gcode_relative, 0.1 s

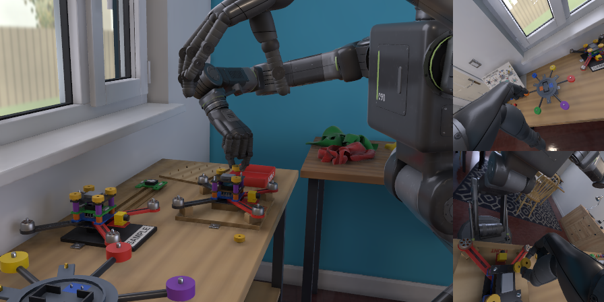R 391 -135 894, -1 -1 -100, -65 76 0, 8, tips 15 31 124, 15 64 125, 7 45 63, -10 43 56, -22 41 51. L 449 386 1136, 0 0 -100, -100 0 0, 96, tips 15 12 123, 21 -106 124, 4 -106 125, -13 -107 122, -28 -104 102. Camera 509 978 1194, -8 -97 -23, -100 8 2

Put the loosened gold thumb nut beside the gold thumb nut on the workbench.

T1 G91 G1 X7.3 Y22.6 Z-5.3 A0.0 B-0.2 C-7.6 S0.0
T2 G91 G1 X0.3 Y0.5 Z-0.2
